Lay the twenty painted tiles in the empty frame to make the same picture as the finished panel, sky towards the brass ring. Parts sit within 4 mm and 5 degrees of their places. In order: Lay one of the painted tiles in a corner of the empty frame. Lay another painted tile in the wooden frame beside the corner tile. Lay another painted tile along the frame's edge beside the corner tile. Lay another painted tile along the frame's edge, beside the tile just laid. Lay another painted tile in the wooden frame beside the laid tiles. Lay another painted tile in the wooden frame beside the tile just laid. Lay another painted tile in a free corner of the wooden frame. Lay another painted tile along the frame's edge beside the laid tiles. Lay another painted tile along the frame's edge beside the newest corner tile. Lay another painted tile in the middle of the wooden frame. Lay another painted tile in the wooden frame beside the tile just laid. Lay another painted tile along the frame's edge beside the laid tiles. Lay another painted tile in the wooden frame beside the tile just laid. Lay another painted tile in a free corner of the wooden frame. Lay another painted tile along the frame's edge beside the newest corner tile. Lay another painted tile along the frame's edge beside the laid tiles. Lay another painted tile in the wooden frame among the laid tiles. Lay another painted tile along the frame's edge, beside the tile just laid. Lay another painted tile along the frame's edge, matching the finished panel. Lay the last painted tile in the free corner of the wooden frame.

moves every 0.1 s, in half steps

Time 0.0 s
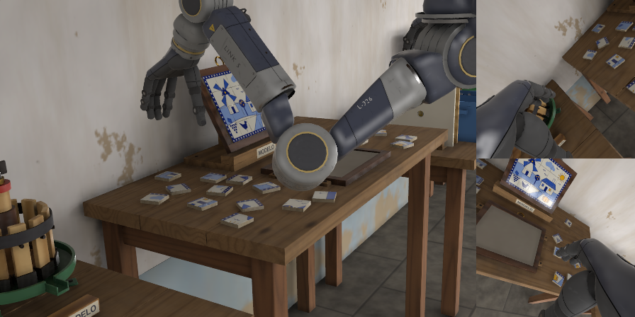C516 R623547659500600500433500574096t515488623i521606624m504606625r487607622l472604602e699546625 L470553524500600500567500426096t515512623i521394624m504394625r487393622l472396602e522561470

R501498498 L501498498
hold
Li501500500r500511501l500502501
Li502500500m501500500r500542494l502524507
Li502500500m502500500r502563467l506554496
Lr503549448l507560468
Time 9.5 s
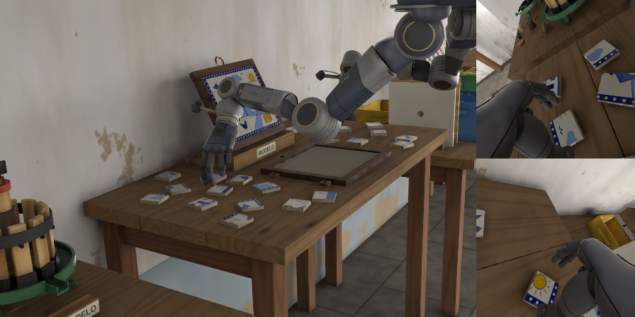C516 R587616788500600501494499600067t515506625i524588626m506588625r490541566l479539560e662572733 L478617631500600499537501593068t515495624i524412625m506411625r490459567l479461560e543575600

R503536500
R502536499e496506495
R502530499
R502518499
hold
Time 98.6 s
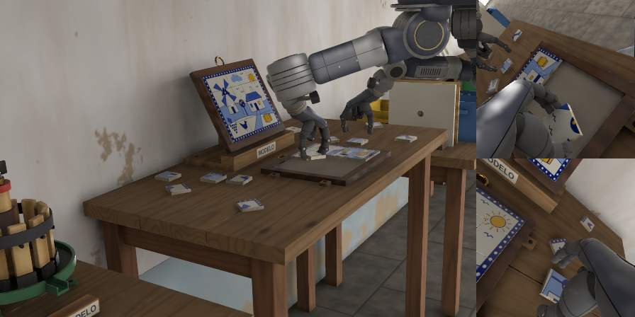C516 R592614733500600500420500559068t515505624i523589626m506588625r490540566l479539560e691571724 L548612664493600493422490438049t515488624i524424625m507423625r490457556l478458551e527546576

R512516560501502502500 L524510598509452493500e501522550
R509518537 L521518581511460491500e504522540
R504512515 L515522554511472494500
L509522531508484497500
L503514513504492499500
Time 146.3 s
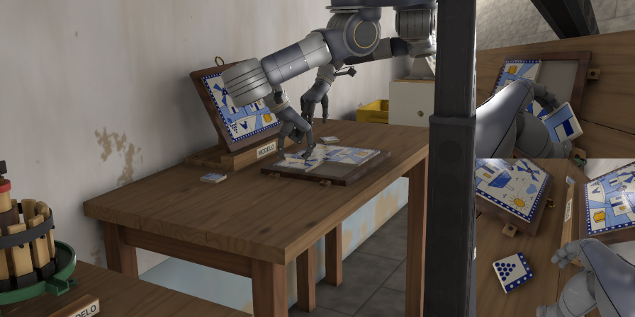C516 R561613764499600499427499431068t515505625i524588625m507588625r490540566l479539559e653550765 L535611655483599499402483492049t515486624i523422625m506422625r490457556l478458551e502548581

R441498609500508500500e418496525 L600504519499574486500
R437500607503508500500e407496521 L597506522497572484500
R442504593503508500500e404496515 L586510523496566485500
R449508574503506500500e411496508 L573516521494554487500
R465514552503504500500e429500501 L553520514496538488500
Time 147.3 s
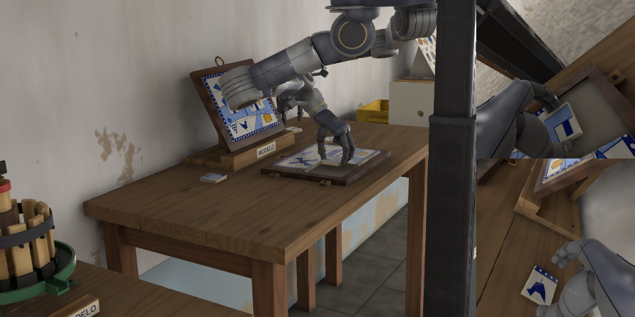C516 R543617793499600500422499437068t515505625i524588625m507588625r490540566l479539559e622549770 L562617663501600500418501557049t514486624i524422625m507421625r490457556l478458551e498557620

hold
hold
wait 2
R499498496 L499500496
R499496496
hold
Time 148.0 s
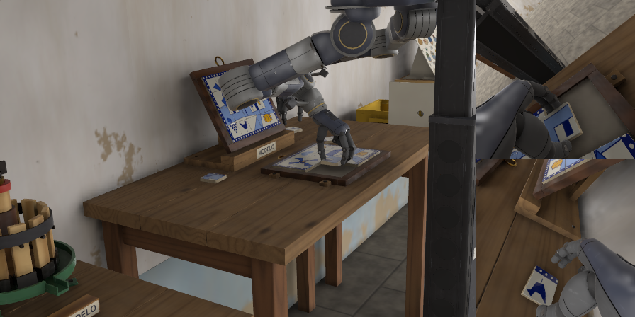C516 R542617793499600499422499437068t515505625i524588625m507588625r490540566l479539560e622549770 L562617662500600500418501557049t514486624i524422625m507421625r490457556l478458551e498557620

R502498496
hold
Lt503473495
R500510497 L499504498
R500530497 L497514500501498502500
R500538497 L497518500
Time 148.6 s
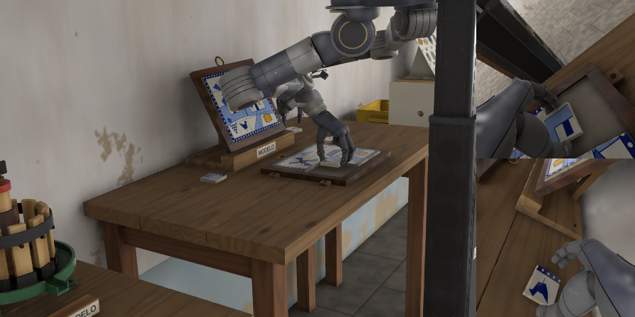C516 R543620793499600499422499437068t515505625i524588625m507588625r490540566l479539559e621551769 L561619663500600500417500556049t515486624i524422625m507422625r490457556l478458551e499558620

R500534497 L499514498500498500500
R503522497 L503510500
R503508497 L507504505
Rt500501500m500501500 L507500505
hold
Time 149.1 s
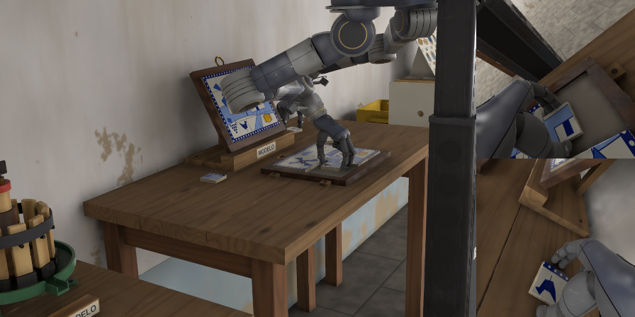C516 R542624793499600500422499437069t515505624i524588625m506588625r490540566l479539560e619553768 L562621664500600500417500556049t515486624i524422625m507422625r490457556l478458551e499559621

hold
Rt500501500
hold
hold
Rm500500501
L501500502
hold
Rt500502500
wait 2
Rt500509500i500491500m500492500 Lt501487498i499507499m499506499
R502504499t500513500i500488500m500488500 Lt500499500i500501500m500501500
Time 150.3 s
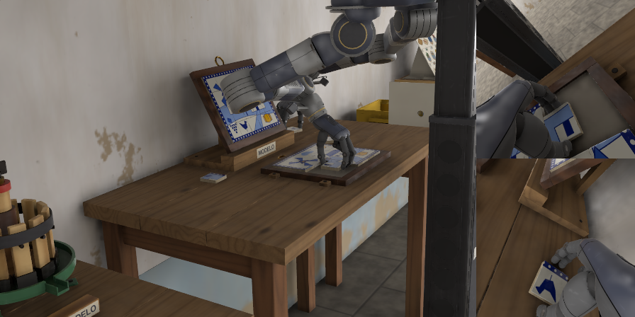C516 R542624793499600500422499437067t515505624i524586625m506588625r490540566l479539560e619553768 L562621664500600500417500556050t515486624i524422625m507422625r490457556l478458551e499559621

Rt500513500i500489500 L503500500503500503500t500501500i500498500m500499500
Ri500495500m500495500 L503498500506500508500t500502500i500497500m500497500
Rt500501500i499499500m499500500 L503494495511500517500t500503500i500496500m500496500
Rt501511499i499494499m500495499r500500499l500500499 L502492493515500521500t500507500i500492500m500492500r500501502l500501501e491476508
Rt501522497i499489498m500490498r500500497l500500497 L495494497511502517500i500491500m500492500r500503503l500501503
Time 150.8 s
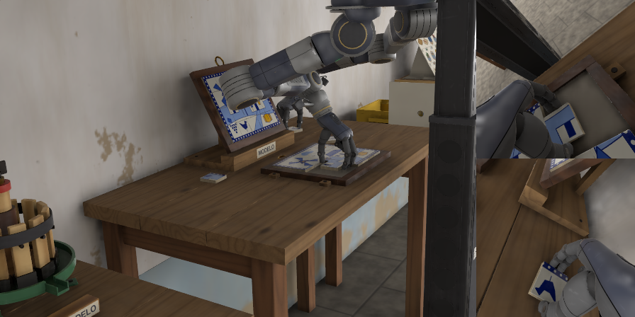C516 R543624793500600500422499437052t515511624i524578625m506578625r490540566l479539559e619553768 L562620664489599508418487556060t515492625i524417625m507417625r490458556l478459551e498556622

Rt502530494i499485497m500487496 L485496504506502511500t500504500i500491500r500502506
Rr500500497l501500497 L477498513t500501500i500494500r500501504l501501506
R499504496500500500500t502531494i498484498m499486497r500500497 L475500517
Rl501501498 L479502515m500501500r500500502l500500503
Rt503531494r500500497l500501498 L485502510i500502500r500500502l500500502
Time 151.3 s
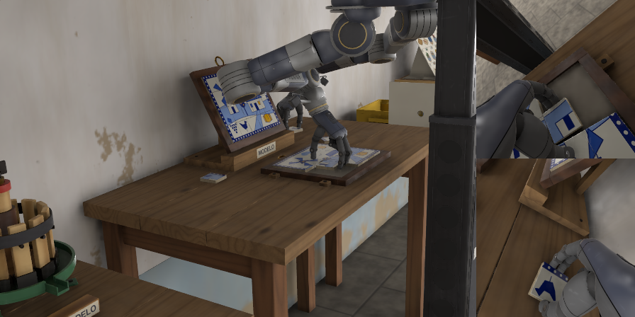C516 R543624793500600500422500437049t514512624i524576625m506576625r490540561l479540555e619553768 L557619667485598510419482556072t515495625i524406625m507411625r490460562l478460558e497554622

Rt503530494i499486497m500488496l500500498 L491502505i500503500r500500502
Rt503528495i499488498m500489497r500501497l500500498 L496502501501500502500i500504500m499501500r500500502
Rt502526496m500490497l500501498 Li500504500m499502500r500500502l501501501
Rt502525496i499489498r500501498 Lm499503500
Rt502524496m500491498r500501498l500501499 Li500503500
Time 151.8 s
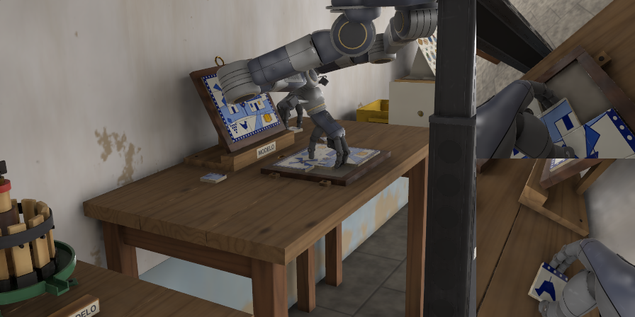C516 R543624793500600500422500437049t515511624i524576625m506576625r490541557l478541552e619553768 L556619668485598510419482556070t515495625i524410625m506410625r490460566l479461560e497554622

Ri499490498l500501499 Lm500504501
R502502496r500501499 L500498500t500505500i500497501m500498501
R504486492502498499500 L502486499t500508500i500493501m500493501
R508466481503494497500t503527495i499488498m499489497r499501500 L503472495i500492500m500492500
R523452458506486495500e540470514 L496464485499490498500i500496500
R539450430508474491500t503528495i498487498e551464513 L481466477499474498500
